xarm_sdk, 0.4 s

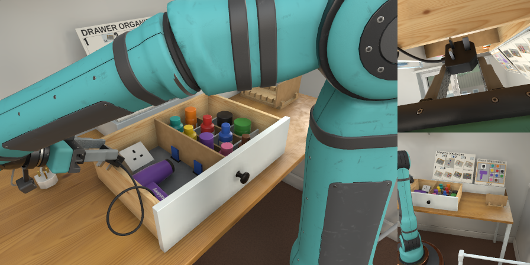R 377 358 179, 41 -78 -47, 88 47 0, 48. Base. Camera -120 281 500, 82 -22 -53, -29 -96 -4
arm.set_servo_cartesian([376.6, 357.9, 178.6, 179.8, 62.2, 117.6])
arm.set_gripper_position(367)
base.move(0.0, 0.0, 0.0)

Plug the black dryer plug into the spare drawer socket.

arm.set_servo_cartesian([378.1, 357.9, 176.9, 179.6, 62.7, 117.4])
arm.set_gripper_position(345)
